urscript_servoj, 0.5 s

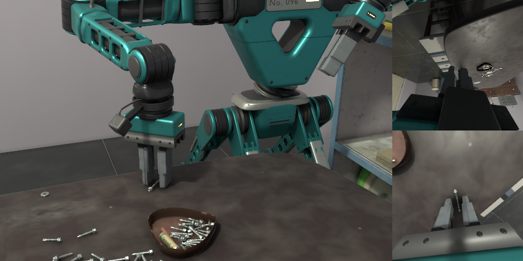R joints 97 78 -107 97 -90 80 59, 412 -446 14, 0 0 -100, -65 -76 0, 22. L joints 95 14 -79 94 -79 70 -30, 417 -109 187, 0 -54 -84, 94 -28 19, 16. Torso joints 21. Camera 1130 -619 404, -88 30 -38, 33 94 -1
servoj([1.6922, 1.3642, -1.8607, 1.6898, -1.5648, 1.4007, 1.0250]) # right
rq_move(194) # right
servoj([1.6544, 0.2528, -1.3723, 1.6329, -1.3785, 1.2206, -0.5237]) # left
rq_move(212) # left
set_torso([0.021])

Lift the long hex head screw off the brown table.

servoj([1.6823, 1.3622, -1.8638, 1.6879, -1.5688, 1.3859, 1.0264]) # right
rq_move(254) # right
servoj([1.6545, 0.2506, -1.3719, 1.6275, -1.3772, 1.2220, -0.5271]) # left
